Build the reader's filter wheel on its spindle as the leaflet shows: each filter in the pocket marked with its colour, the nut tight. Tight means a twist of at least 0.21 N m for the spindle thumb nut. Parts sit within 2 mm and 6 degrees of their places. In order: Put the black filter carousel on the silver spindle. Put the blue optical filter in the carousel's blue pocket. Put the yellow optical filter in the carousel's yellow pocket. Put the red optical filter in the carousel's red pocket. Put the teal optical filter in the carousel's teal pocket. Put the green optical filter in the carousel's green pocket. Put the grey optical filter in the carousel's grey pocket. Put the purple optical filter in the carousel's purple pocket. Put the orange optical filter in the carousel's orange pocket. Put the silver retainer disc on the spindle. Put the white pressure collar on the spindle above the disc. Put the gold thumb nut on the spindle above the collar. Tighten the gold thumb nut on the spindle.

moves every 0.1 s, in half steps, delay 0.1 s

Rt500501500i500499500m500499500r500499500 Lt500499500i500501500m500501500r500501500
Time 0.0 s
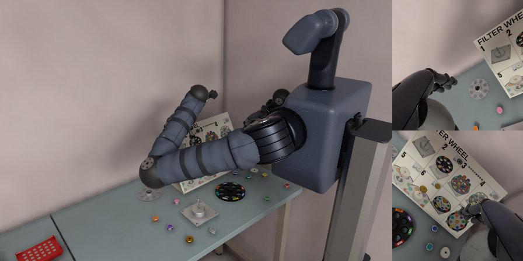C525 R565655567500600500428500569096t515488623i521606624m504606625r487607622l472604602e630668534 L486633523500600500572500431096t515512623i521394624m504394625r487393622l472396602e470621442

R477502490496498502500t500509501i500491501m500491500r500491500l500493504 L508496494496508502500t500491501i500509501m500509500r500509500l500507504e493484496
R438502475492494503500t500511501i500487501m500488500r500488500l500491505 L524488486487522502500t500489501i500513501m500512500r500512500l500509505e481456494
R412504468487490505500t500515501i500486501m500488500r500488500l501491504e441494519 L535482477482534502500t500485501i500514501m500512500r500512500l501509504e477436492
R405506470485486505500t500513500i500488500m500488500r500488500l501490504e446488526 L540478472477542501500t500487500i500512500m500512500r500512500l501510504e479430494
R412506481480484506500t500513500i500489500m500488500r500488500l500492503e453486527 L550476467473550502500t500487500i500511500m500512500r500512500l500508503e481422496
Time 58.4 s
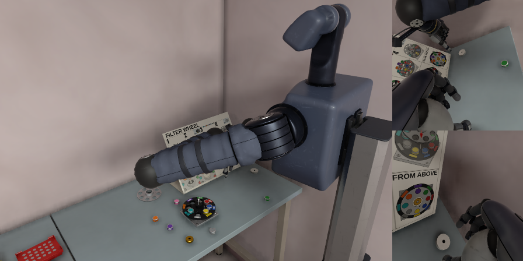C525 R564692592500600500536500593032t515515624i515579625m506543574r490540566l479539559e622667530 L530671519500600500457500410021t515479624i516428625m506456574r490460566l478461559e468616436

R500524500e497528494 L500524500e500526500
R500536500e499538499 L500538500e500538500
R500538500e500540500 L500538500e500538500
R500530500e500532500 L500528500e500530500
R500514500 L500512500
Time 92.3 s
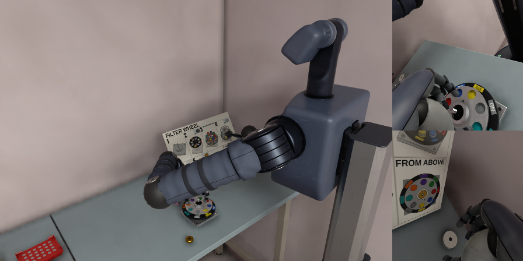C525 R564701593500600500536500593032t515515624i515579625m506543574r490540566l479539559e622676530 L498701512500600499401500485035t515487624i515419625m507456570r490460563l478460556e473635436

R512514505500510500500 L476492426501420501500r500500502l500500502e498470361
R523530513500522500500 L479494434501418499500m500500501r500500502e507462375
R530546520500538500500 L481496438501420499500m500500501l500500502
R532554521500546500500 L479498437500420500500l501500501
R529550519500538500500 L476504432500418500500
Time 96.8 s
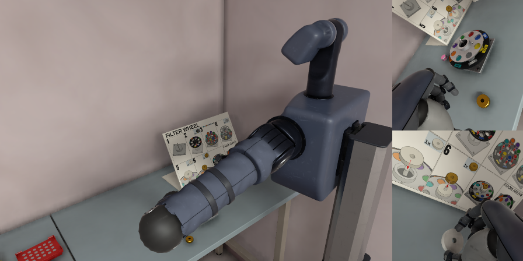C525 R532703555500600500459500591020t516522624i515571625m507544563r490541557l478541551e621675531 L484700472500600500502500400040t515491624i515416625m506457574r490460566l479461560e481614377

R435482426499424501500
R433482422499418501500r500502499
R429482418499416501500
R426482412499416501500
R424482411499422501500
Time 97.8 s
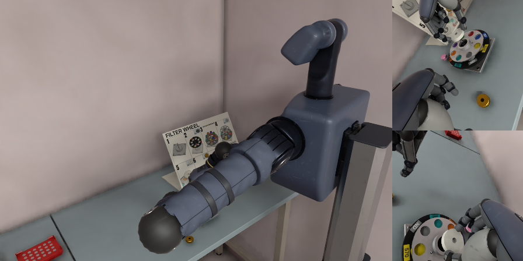C525 R500698517500600501400500498021t516522624i515571625m507545563r490543556l478542551e598668541 L484701471500600500502500400040t515491624i515416625m507457574r490460566l479461560e481615377

hold
hold
R500502500
hold
R500502500
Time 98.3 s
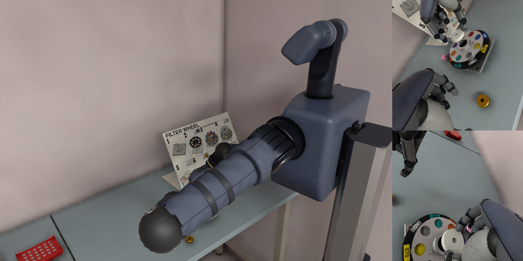C525 R500698517500600500400500498021t516522624i515571625m507545563r490543556l478542551e599668541 L484700472500600500502500400040t515491624i515416625m507457574r490460566l479461560e481615377

R499502499
R499506499
R500508500
R500510500
R500510500
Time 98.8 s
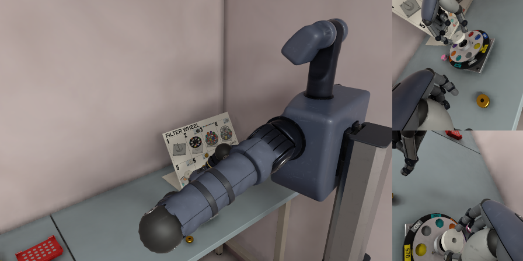C525 R500699517500600500400500499021t516522624i515571625m507545563r490543556l478542551e599668541 L484700472500600500502500400040t515491624i515416625m507457574r490460566l479461560e481615377

R500510500
R500510500
R500510500
R500510500
R500510500
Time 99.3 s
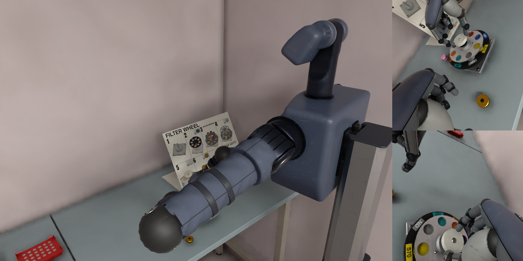C525 R500702517500600500400500499021t515522624i515571625m507545563r490543556l478542551e599668540 L484700472500600500502500400040t515491624i515416625m507457574r490460566l479461560e481615377

R500510500
R500510500
R500508500
R501504499
hold
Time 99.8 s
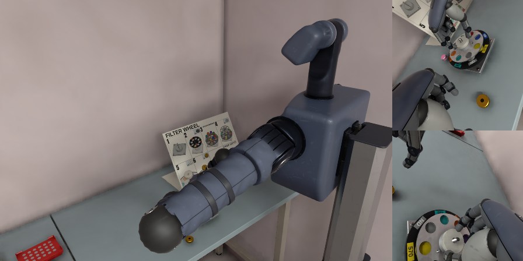C525 R500705517500600500400500499021t515522624i515571625m507545563r490543556l478542551e600669540 L484700472500600500502500400040t515491624i515416625m507457574r490460566l479461560e481615377

R500500500
hold
hold
Lt500502500i501496500m499500504
Lt500508501i504490501m499498521
Lt500516500i505484500m498477542
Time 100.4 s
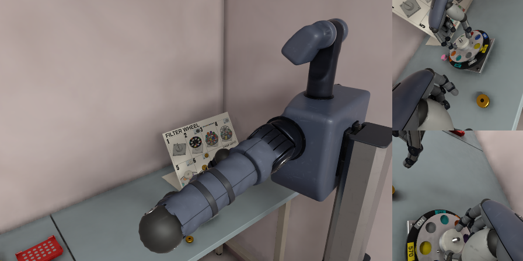C525 R500705517500600500400500499021t515522624i515571625m507545563r490543556l478542551e600669540 L484700472500600500502500400040t515491624i515415625m506457575r490460566l479461560e481615377

Lt500518499i506485499m500445545
Lt500513498i506491499m501446529
Li504494499m502463510
Li502497499m501482500
hold
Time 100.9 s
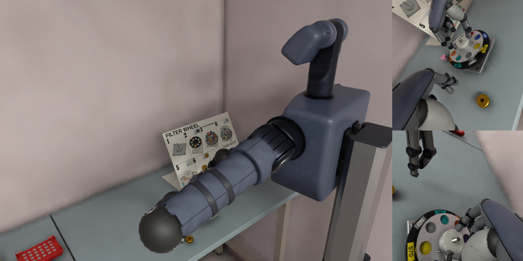C525 R500705517500600500400500499021t515522624i515571625m507545563r490543556l478542551e600669540 L484700472500600500502500400096t515512623i523396625m506402626r490460566l479461560e481615377

Rt501507499i501494499 Lt500496501i500504501m500503499
R500500500500502500500t500502500i500498500 Lt500489501i500511500m500511499
R500500500500504500500t500499500i500501500 L500500500500498500500t500486501m500511500
R501502499500506500500t500498500i500502500 L503504503500494500500t500487500m500512500
R501502499500506500500t500497500i500503500 L506508505500490500500t500488500i500508499m500512500
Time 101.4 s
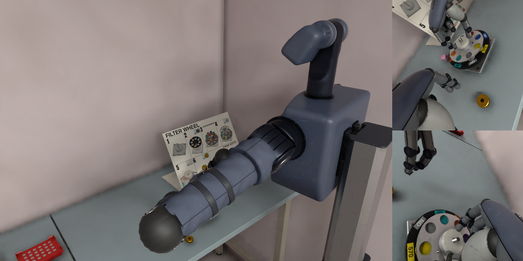C525 R500705517500600500400500500022t515521624i515571625m507545563r490543556l478542551e600669539 L484700472500600500502500400085t515505624i523405627m506403625r490460566l479461560e481615377

R500500500500506500500t500496500i500504500 L507512507500486500500t500487500i500512500m500512500
R500496500500506500500t500496500i500504500m500499505r500498504l500498504 L507514507500482500500t500487500i500512500m500512500
R501486501t500497500i500503500m500498507l500499503 L507514507500480500500t500499500i500503500m500503500
R500474503t500498500i500502500m500498508r500498507l501498506 L509512505500478500500t500496500i500501500m500502500r500500499l500500499
R499464518500504500500m500500506r500500504e491488519 L506512505501478501500t500499500i500503500m500503500r500500501l500499500
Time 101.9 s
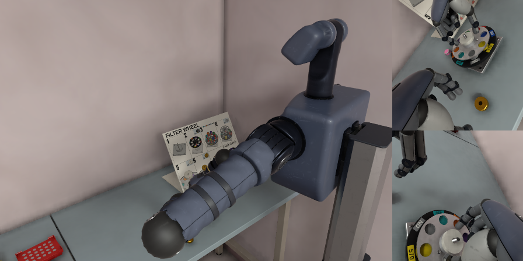C525 R500704516500600500400500505029t515516624i515577625m507543567r490542559l478540553e600670538 L486704473500600500516500401049t515485624i523420625m506421625r490460566l479461560e483619378

R499454537500508500500t500496500i500504500m500501504r500500502l500500503 L506512505501480501500t500496500i500505500m500505500r500500501
R497444562500516500500t500494500i500507500m500501503r500500502l500500502 L506512505500480500500t500496500i500505500r500500501
R496436578499524499500l500500502 L506510505500478500500i500501500r500500499
R495430588499532499500r500500502 L506510505499478501500t501491499i500503500m500504499r500500497l500500498
R495428591500538500500r500500502e479468540 L506512505499478501500t500499500i500501500m500501500r500500499l500501500
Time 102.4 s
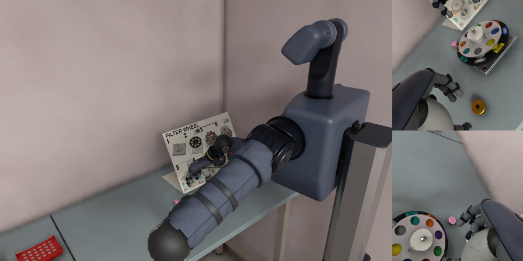C525 R499690529500600500401500517038t515511624i515583625m507543574r490541564l478539558e598666544 L488707475500600501536500407042t515482624i523424625m506425625r490460566l479460560e485626378

R495430594501542499500t500499500e476460549 L506512505500478500500t500501500m500499500r500500501
R495432596501544499500r500499501e473458543 L506512505500480500500
R495434596500544500500r500499501e475450548 L506514505500480500500r500500501
R495436596500544500500e473450543 L506516505500480500500
R494438598501540499500e473456532 L507516507500480500500
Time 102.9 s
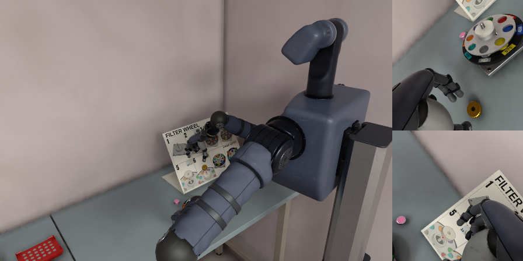C525 R498671554500600499415500553040t515509624i515584625m507543574r490540566l478539559e591655556 L489710476500600500554500416041t515481624i523425625m506425625r490460566l478461560e489634380

R495442594500534500500 L509514505500482500500
R494452579500524500500 L507514504500488500500
R498466561501516499500 L504512504499492501500
R498482534
L501502501500498500500
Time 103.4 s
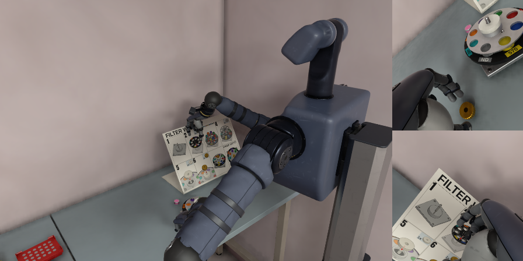C525 R497658577500600499433501575040t515509624i515584625m507543574r490540566l478539559e585645563 L491714477500600500565500424041t515481624i523425625m506425625r490460566l478461560e492642382

hold
hold
L500514500
L499526499t500496500i500504500m500504500
L500524500t500495500i500505500m500505500
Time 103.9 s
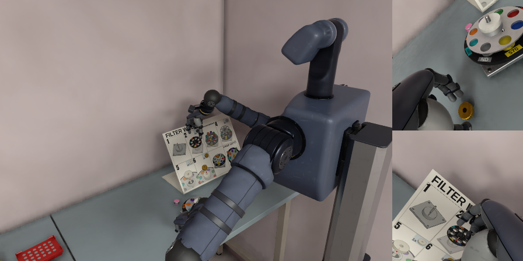C525 R497657579500600500434501575040t515509624i515584625m507543574r490540566l478539559e585644563 L491716478500600500566500425041t515481624i523425625m506425625r490460566l478461560e493643383

R500498500 L500514500i500505500m500505500
L500508500t500496500i500505500m500505500
Lt500496500i500505500m500505500
Lt500496500i500505500m500505500
Lt500496500i500505500m500505500
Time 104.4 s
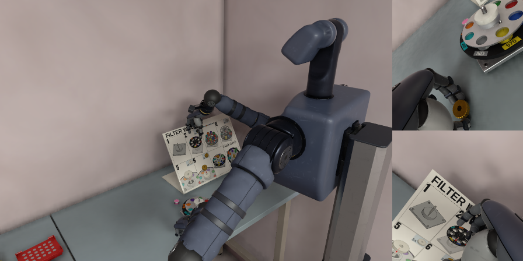C525 R497657579500600500434500575040t515509624i515584625m507543574r490540566l478539559e585644563 L491719478500600500566500425029t515476624i523432626m506431625r490460566l478461560e494644383

Lt500498500i500501500m500501500
Lt500494499i500503499m500502499r500500498l500499499
L501494501t501489497i499504498m500504498r500500497l501500497
L503472517t501488497l501499497
L509446541500496500500t501487497i499506499m500506498r500500497
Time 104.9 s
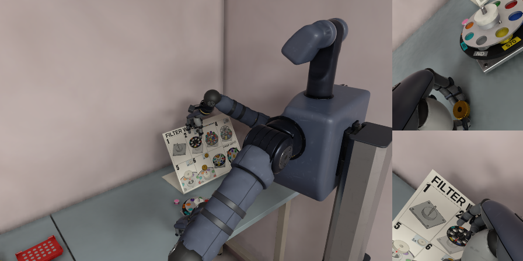C525 R497657579500600500434500575040t515509624i515584625m507543574r490540566l478539559e585644563 L491719478500600500566500425024t515474625i524435625m506434625r490460565l478461559e494644383

L516432574500490500500t501488497i500507499m500507498r500500497l501499497
L524428601500486500500e496560595
L527430615500484500500i499507498r500500497l500500498
L527438618500484500500r500500497l500500498
L525458605500486500500
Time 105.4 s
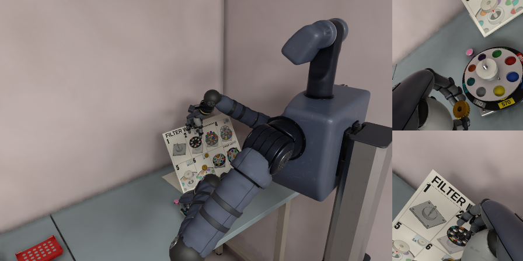C525 R497657579501600500434500575040t515509624i515584625m507543574r490540566l478539559e585644563 L495702498500600500573500432023t515473624i524435626m506434626r490460561l479460554e493656402

R501500499 L522480586500490500500r500499497l500499498
L512496549
L505504515
Lr499499499l500499499
L500502497
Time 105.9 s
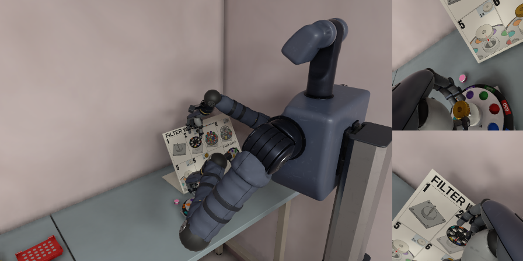C525 R497657579500600500434501575040t515509624i515584625m507543574r490540566l478539559e585644563 L500697517500600500578500437023t515473624i524435625m506435626r490459557l479459552e498664424

hold
Lr500498499
hold
hold
L499500499
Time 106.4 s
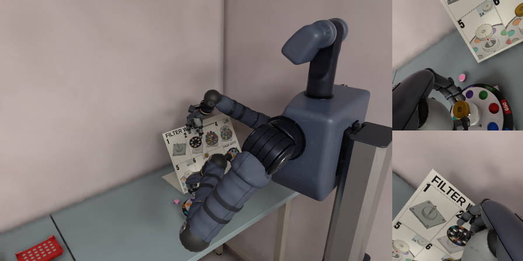C525 R497657579500600500434501575040t515509624i515584625m507543574r490540566l478539559e585644563 L500697517500600500578500437023t515473624i524435625m506435626r490457556l478458551e498664424

L499502499
L497504500
L499508501
L500508500
L501508499
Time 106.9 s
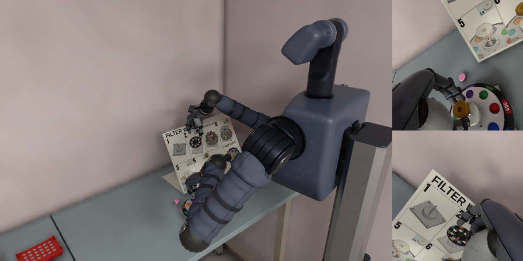C525 R497657579500600500434501575040t515509624i515584625m507543574r490540566l478539559e585644563 L499698517500600500578500437023t515473624i524435625m506435626r490457556l478458551e498664424

L500508500
L500510500
L500508500e496498502
hold
hold
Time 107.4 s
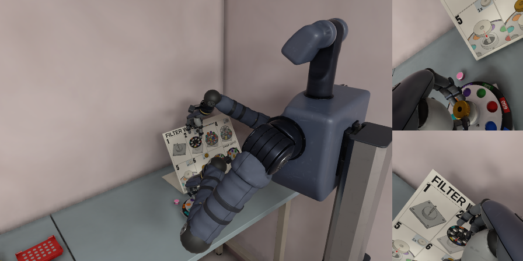C525 R497657579500600500434500575040t515509624i515584625m507543574r490540566l478539559e585645563 L500701517500600500578500437023t515473624i524435625m506435626r490457556l478458551e498664423

hold
hold
L501502499500520500500t502485496m500507497
L503502497500544500500t502482495i499508498m500508497
L501502496500572500500
L501502496500596500500i499509497
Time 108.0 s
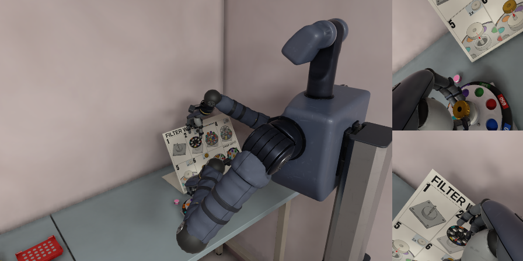C525 R497657579500600500434500575040t515509624i515584625m507543574r490540566l478539559e585645563 L500701517500600500567500426023t516473624i524435625m506435625r490457556l478458551e495661420

L501502496499602499500e428420472
L501504496499600499500
L500502497500592497500i498510497m499510496e441424511
L500502497500584497500
L497502497499582499500
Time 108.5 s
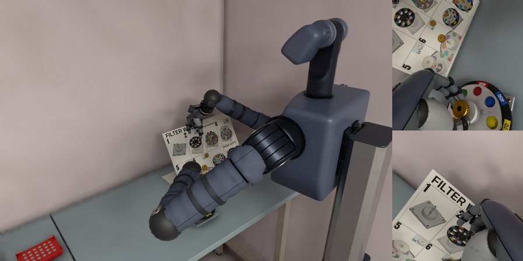C525 R497657579500600500434500575040t515509624i515584625m507543574r490540566l478539559e585644563 L500701517499600500484499401022t516472624i524435625m506434625r490457556l478458551e477642416

L497502497500582500500
L497502497501582499500
L497502497499588499500
L497502500499600499500
L497502500499608499500
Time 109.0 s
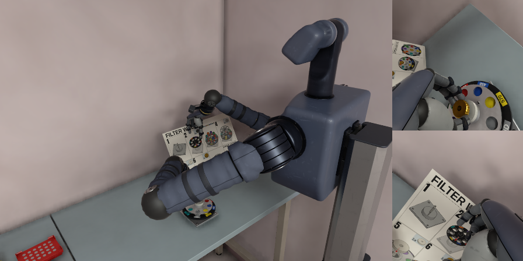C525 R497657579500600500434500575040t515509624i515584625m507543574r490540566l478539559e585644563 L499701517499600500420500440022t517471624i524434625m506435625r490457556l478458551e473636428

L497502500497610500500t499484495
L497502500499596501500t500492498i499505499m500505498
L497502500499572501500t501500500i500501500m500501500e512486569
L497502500497544500500t500502500i500499500m500499500
L497502500497520500500t500503500i500497500m500497500
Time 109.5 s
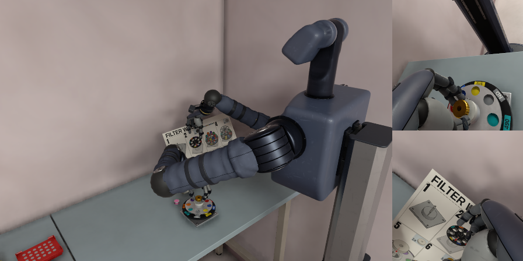C525 R497657579500600500434500575040t515509624i515584625m507543574r490540566l478539559e585644563 L499701517500600501402500519023t516472624i524434625m506434625r490457556l478458551e476634451

Lt499503500i500497500m500497500
L499500499
Lm500499500
L501498499500490500500
L501500499500470500500
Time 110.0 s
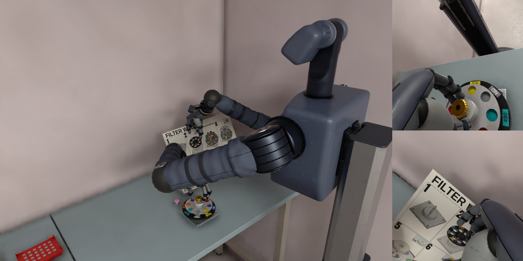C525 R497657579501600500434501575040t515509624i515584625m507543574r490540566l478539559e585644563 L499701517500600500405500532031t517476624i524430626m505430626r490457556l478458551e477634454

L501500499500444500500r500501502l500501501
L500500497501416501500t499501500r500504503l500500503e483508419
L500500497503398500500m501500500r500501505l500501503
L501500496501394499500r500501504l501503504
L501498499501396499500r500500503l501502504
